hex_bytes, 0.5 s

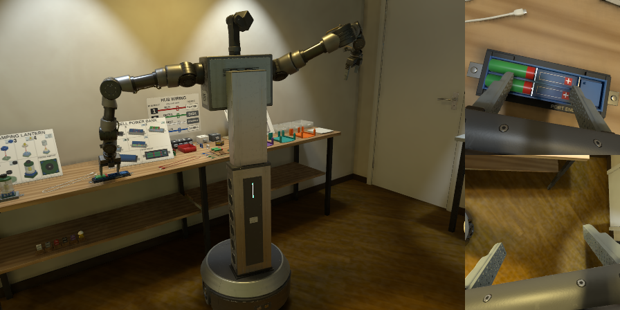R 736 115 2063, 0 90 43, 73 -30 62, 110. L -732 583 1740, -29 87 40, 85 4 53, 80. Base. Camera 623, -1 28 96, 100 4 0

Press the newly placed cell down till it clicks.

80B7FC7F980080080000090585A671800800800463800800800
